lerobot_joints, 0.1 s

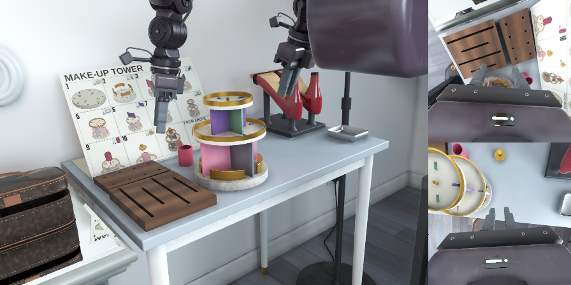R joints 111 28 -111 132 -68 -13 -4, 385 -56 202, 32 9 -94, 26 -96 -1, 20. L joints 107 42 -120 105 -76 -1 43, 475 249 156, 6 18 -98, 95 -30 0, 56. Torso joints 737. Base. Camera -330 567 389, 82 -47 -32, -51 -86 -6
{"right_j1.pos": 111.0, "right_j2.pos": 28.0, "right_j3.pos": -110.6, "right_j4.pos": 131.7, "right_j5.pos": -68.4, "right_j6.pos": -12.6, "right_j7.pos": -3.8, "right_grip.pos": 18, "left_j1.pos": 107.1, "left_j2.pos": 42.0, "left_j3.pos": -120.5, "left_j4.pos": 105.0, "left_j5.pos": -76.1, "left_j6.pos": -0.7, "left_j7.pos": 42.9, "left_grip.pos": 51, "t1.pos": 736.8, "forward.pos": 0.0, "left.pos": 0.0, "turn_left.pos": 0.0}

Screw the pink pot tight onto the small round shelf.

{"right_j1.pos": 109.8, "right_j2.pos": 34.7, "right_j3.pos": -115.5, "right_j4.pos": 134.4, "right_j5.pos": -69.9, "right_j6.pos": -17.8, "right_j7.pos": 3.3, "right_grip.pos": 18, "left_j1.pos": 106.4, "left_j2.pos": 36.4, "left_j3.pos": -121.4, "left_j4.pos": 97.7, "left_j5.pos": -74.2, "left_j6.pos": 5.7, "left_j7.pos": 61.1, "left_grip.pos": 51, "t1.pos": 737.0, "forward.pos": 0.0, "left.pos": -0.1, "turn_left.pos": 0.0}
